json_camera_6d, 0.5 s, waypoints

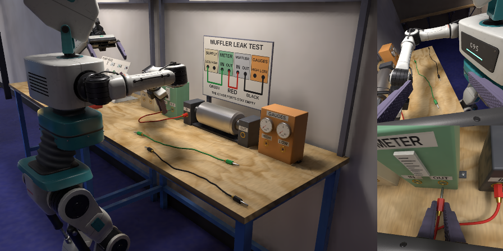R -133 -80 1791, 19 65 74, 62 50 -60, 16. L -369 -321 1604, 43 69 -58, -88 18 -44, 128. Base. Camera 585, 0 -94 -33
{"right": {"position": [-0.133, -0.080, 1.791], "rotation": [0.763, -0.570, 0.306, 0.618, 0.504, -0.603], "gripper": 0.016}, "left": {"position": [-0.369, -0.321, 1.604], "rotation": [0.195, -0.703, -0.684, -0.880, 0.183, -0.439], "gripper": 0.128}, "base": [0.000, 0.000, 0.000]}

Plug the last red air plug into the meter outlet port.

{"right": {"position": [-0.127, -0.082, 1.798], "rotation": [0.766, -0.564, 0.309, 0.616, 0.508, -0.602], "gripper": 0.000}, "left": {"position": [-0.369, -0.321, 1.604], "rotation": [0.195, -0.703, -0.684, -0.880, 0.183, -0.439], "gripper": 0.128}, "base": [0.000, 0.000, 0.000]}
